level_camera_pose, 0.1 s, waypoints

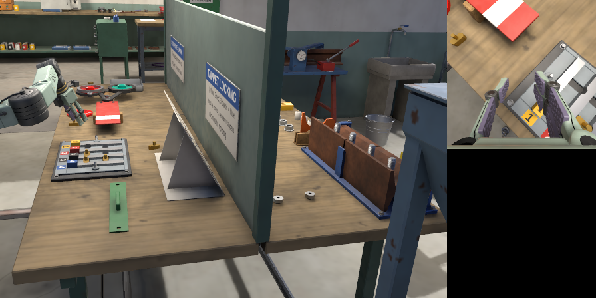R -590 558 1757, 23 89 40, 84 2 -54, 48. Base. Camera 675, 1 36 93, 100 -3 0
R353640689523589540584502446048 B500500500

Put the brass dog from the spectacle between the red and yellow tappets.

R345640709511587548595504470048
